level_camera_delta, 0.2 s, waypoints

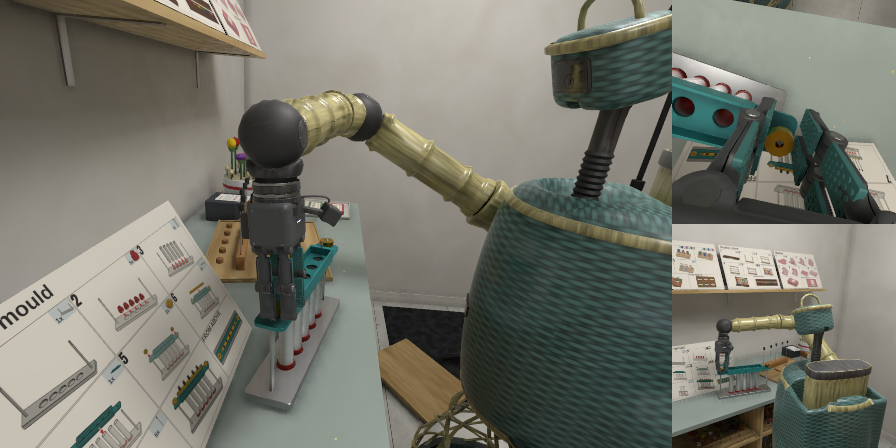R -53 289 449, 10 99 -11, -20 -9 -98, 28. Base. Camera 474, 3 35 94, 100 -8 0

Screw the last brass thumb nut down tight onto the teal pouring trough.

R498501496500533499494 B500500500
